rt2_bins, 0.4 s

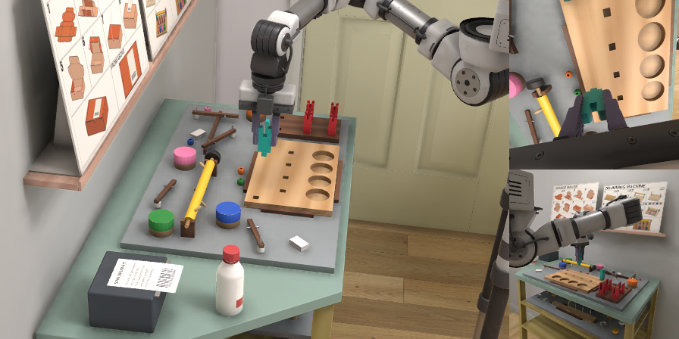R 651 193 120, 0 0 -100, -98 -17 0, 26. Base. Camera 226 1707 953, 24 -83 -50, -95 -31 4

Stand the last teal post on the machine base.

0 120 185 104 128 128 128 252 128 128 128
